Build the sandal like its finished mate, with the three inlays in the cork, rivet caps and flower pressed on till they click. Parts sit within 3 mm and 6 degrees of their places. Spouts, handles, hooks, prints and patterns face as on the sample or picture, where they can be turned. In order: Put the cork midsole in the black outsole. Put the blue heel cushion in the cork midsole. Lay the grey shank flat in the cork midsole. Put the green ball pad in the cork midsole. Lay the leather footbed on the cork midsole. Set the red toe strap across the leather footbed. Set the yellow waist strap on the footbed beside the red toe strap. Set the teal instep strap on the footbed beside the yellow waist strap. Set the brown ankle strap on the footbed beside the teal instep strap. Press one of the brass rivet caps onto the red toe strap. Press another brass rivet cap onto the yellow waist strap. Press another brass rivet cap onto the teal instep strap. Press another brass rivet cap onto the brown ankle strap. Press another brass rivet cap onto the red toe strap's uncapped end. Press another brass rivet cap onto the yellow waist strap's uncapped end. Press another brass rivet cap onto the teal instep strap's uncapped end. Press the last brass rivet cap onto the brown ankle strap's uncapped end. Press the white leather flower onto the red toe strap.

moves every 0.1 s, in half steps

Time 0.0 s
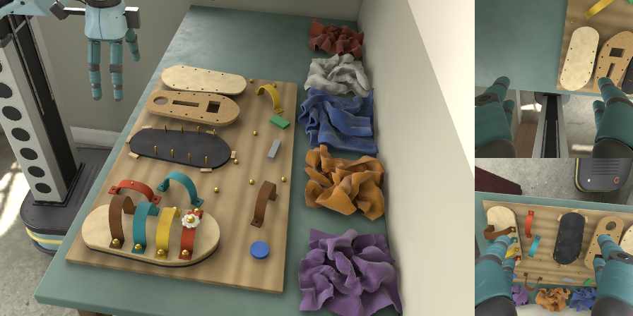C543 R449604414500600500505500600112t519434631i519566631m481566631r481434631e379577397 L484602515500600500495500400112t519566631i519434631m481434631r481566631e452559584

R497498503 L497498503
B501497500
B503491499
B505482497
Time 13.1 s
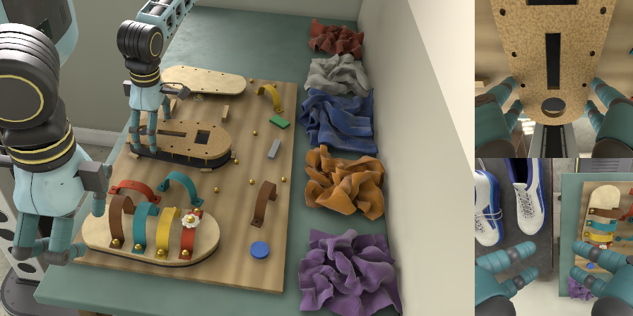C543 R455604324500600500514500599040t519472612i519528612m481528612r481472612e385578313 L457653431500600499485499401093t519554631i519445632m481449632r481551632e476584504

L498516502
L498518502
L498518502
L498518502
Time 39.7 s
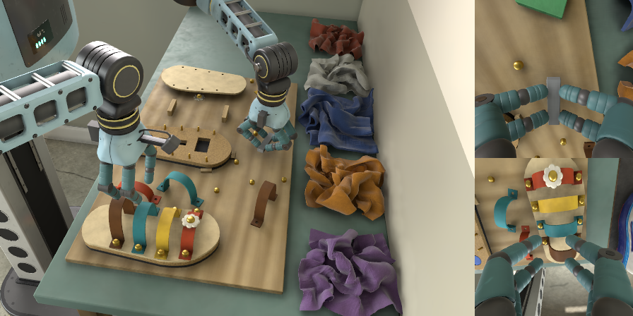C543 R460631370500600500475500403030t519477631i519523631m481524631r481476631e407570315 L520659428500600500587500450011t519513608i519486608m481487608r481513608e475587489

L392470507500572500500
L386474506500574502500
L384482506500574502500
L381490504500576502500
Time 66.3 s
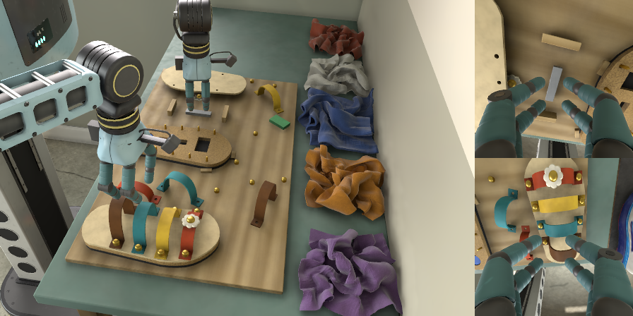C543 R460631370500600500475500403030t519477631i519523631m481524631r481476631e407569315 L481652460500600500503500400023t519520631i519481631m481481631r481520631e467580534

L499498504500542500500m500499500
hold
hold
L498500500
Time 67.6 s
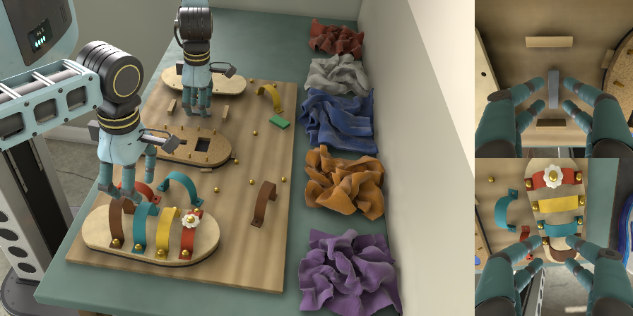C543 R460631370500600500475500403030t519477631i519523631m481524631r481476631e407569315 L481657460500600500484500401024t519520631i519480631m481480631r481520631e467582533

hold
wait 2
L498500500
hold
hold
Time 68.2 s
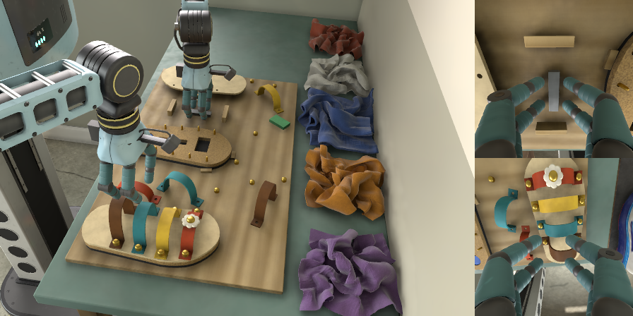C543 R460631370500600500475500403030t519477631i519523631m481524631r481476631e407569315 L481659460500600500485500401024t519520631i519480631m481480631r481520631e467583533

hold
Lt500495500i500505500m500505500r500496500
hold
Lt500495500m500505500r500496500
Lt500495500i500505500m500505500r500496500
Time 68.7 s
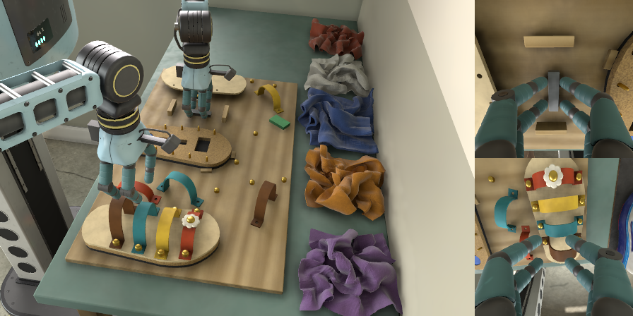C543 R460631370500600500475500403030t519477631i519523631m481524631r481476631e407569315 L481659460500600500485500401014t519515631i519484631m481484631r481517631e467583533

Lt500495500i500505500m500505500r500496500
Lt500497500i500505500m500505500r500496500
Lt500500499i500499500m500501500r500498501
Lt500496498i500506497m500506497r500496498
Lt500492497i500511495m500510495r500491496
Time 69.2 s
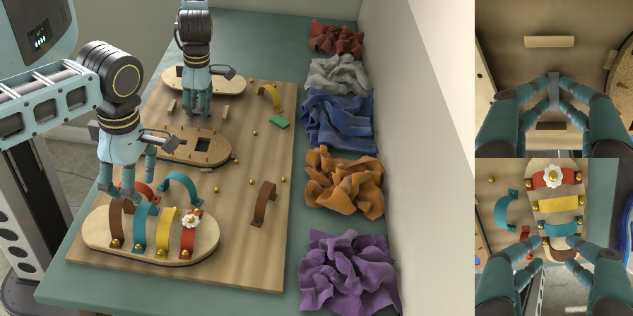C543 R460631370500600500475500403030t519477631i519523631m481524631r481476631e407569315 L481659460500600500485500401012t519513631i519486631m481487632r481514632e467583533

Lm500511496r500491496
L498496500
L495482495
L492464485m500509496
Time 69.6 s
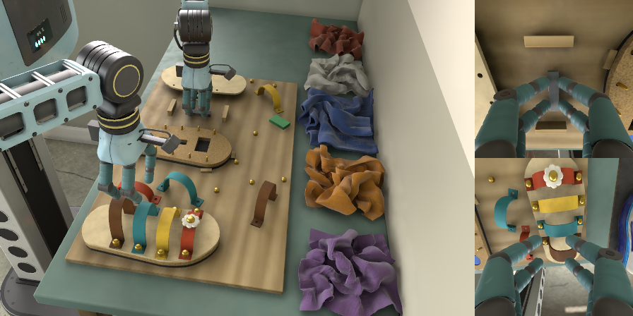C543 R460631370500600500475500403030t519477631i519523631m481524631r481476631e407569315 L481658460500600500485500401009t519512631i519487631m481488631r481514631e467583533

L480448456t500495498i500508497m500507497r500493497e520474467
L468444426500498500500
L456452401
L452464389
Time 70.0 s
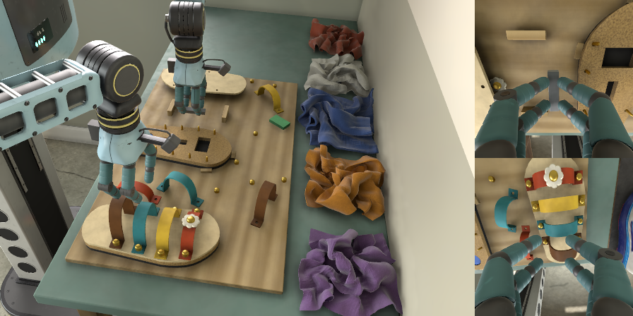C543 R460631370500600500475500403030t519477631i519523631m481524631r481476631e407569315 L477650450500600500485500401009t519512631i519487631m481488631r481514631e471579525

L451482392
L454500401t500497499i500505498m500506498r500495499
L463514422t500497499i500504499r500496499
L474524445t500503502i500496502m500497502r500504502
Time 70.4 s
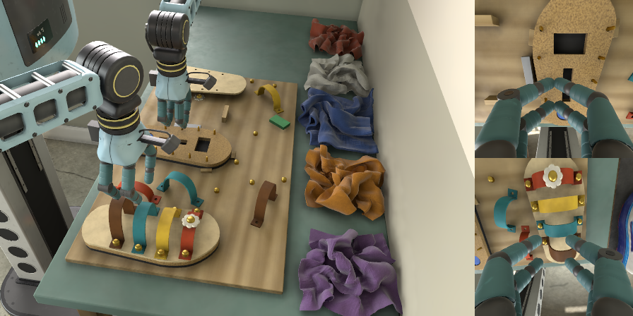C543 R460631370500600500475500403030t519477631i519523631m481524631r481476631e407569315 L470649434500600501485501401000t519507629i519494628m481494629r481508629e476580508

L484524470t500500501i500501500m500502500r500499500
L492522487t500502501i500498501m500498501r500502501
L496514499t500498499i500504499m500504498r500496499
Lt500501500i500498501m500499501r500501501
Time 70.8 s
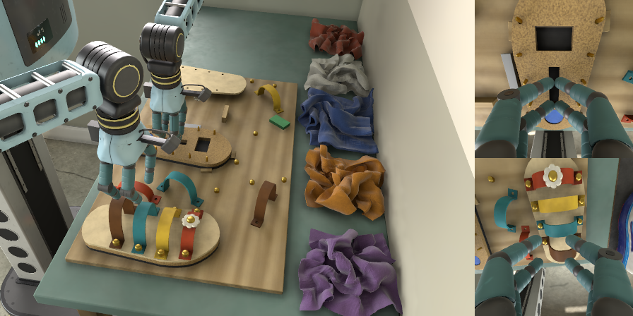C543 R460631370500600500475500403030t519477631i519523631m481524631r481476631e407569315 L468652430500600500485500401000t519508630i519493629m481494630r481509629e476582504

L498502502t500497499i500503499m500504499r500497499
Lt500495499i500505498m500507498r500494498
Lm500507497
L498492502500498500500t500500499i500501500m500502499r500498499
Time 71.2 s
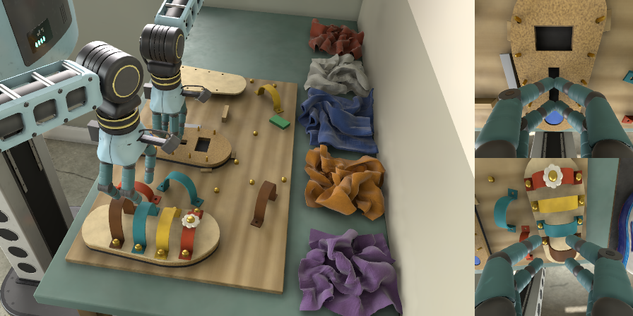C543 R460631370500600500475500403030t519477631i519523631m481524631r481476631e407569315 L468653430500600500485500401000t519506630i519493629m481495630r481508630e476582504

L499482504502494500500t500515502i500486502m500485502r500513502
L501476508504480499500t500529502i500469502m500468502r500530502
L504476516508464499500t500533501i500465501m500463501r500534501
L507482523510448497500t500524500
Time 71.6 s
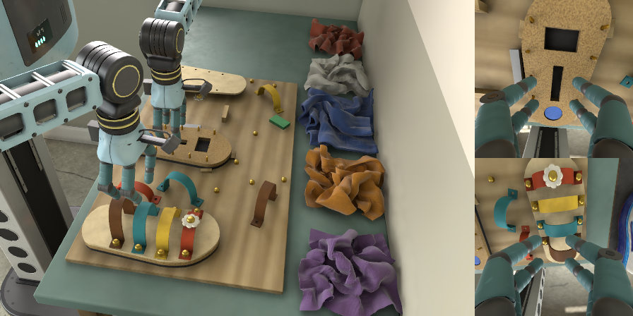C543 R460631370500600500475500403030t519477631i519523631m481524631r481476631e407569315 L468649431500600503498503400055t519537632i519465632m481465632r481535632e476581504

L508486529514438496500t500512499m500486499
L509488533513432494500
L511490533515430492500
L511492533515428490500
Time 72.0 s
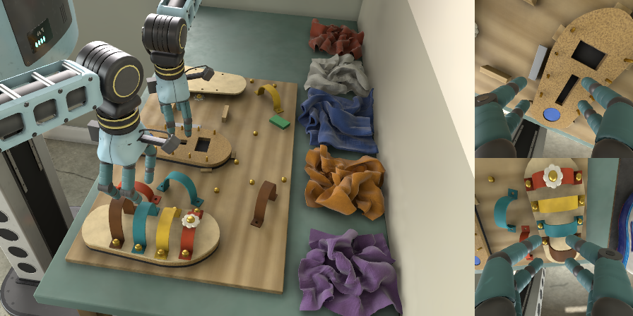C543 R460631370500600500475500403030t519477631i519523631m481524631r481476631e407569315 L470648436501599511535510407071t519544631i519457631m481457631r481543631e476579505

L511492533515428490500
L511494535514428488500
L511494535514430486500
L511496535514430484500
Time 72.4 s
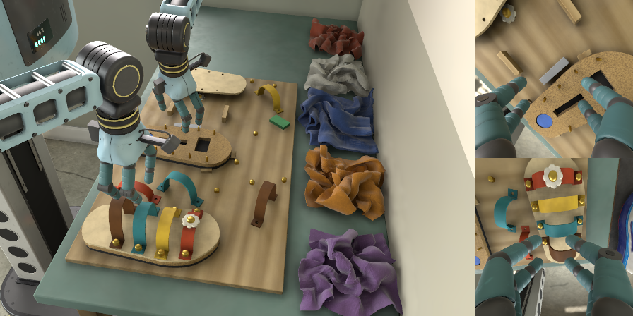C543 R460631370500600500475500403030t519477631i519523631m481524631r481476631e407569315 L472647442502598519570513429071t519544631i519457631m481457631r481544631e476578506

L511496535514430484500
L511498535514430482500
L511500535513432480500
L510506531513434480500
